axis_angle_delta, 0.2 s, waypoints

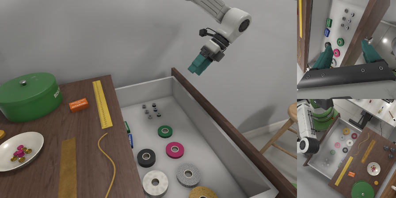R 651 -107 207, 50 41 -76, -10 -85 -52, 77. Camera 495 547 551, 42 -69 -59, -88 -47 -7

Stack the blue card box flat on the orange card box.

position: 2.3 4.6 -0.9; rotation: -0.50 -0.51 0.70 8.6; gripper: 7.7
